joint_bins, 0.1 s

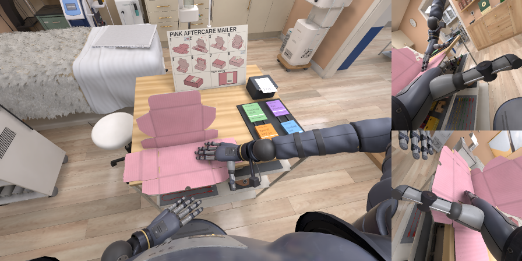R joints 74 60 -121 120 23 -18 28, 389 -156 858, 19 2 -98, 33 94 8, 96, tips 122 1 32, 27 145 95, 4 155 99, -17 145 97, -39 123 84. L joints -43 27 -25 129 44 -33 -48, 181 32 829, 10 -33 -94, -49 80 -34, 96, tips 122 -1 31, 27 -144 97, 5 -154 101, -18 -145 98, -39 -125 82. Torso joints 781. Base. Head -8 54. Camera 121 -13 1482, 58 -8 -81, -14 -99 0

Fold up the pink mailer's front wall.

128 129 128 128 128 129 128 255 128 128 128 127 126 130 128 127 129 128 128 128 128 128 128 128 127 128 128 127 127 128 255 128 128 128 128 128 128 128 128 128 128 128 128 128 128 128 128 128 128 128 128 128
